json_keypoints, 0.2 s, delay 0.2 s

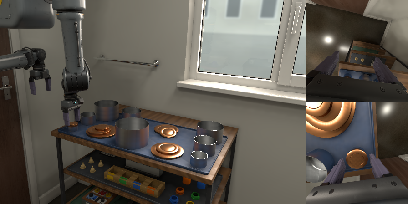R 291 25 58, 0 0 -100, -100 1 0, 67. L 310 275 189, 0 0 -100, 100 0 0, 94. Base. Camera -662 -940 576, 86 43 -29, 45 -89 3
{"right": {"points": [290.3, 25.0, 177.6, 334.1, 24.2, 57.7, 247.0, 24.8, 57.6]}, "left": {"points": [310.7, 275.3, 309.4, 367.5, 275.4, 189.3, 253.5, 275.3, 189.5]}, "base": [0.0, 0.0, 0.000]}

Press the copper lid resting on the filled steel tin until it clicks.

{"right": {"points": [290.6, 25.2, 182.4, 333.8, 24.2, 62.3, 246.7, 24.9, 62.5]}, "left": {"points": [310.8, 275.4, 309.5, 367.6, 275.5, 189.4, 253.6, 275.5, 189.6]}, "base": [0.0, -0.1, 0.000]}
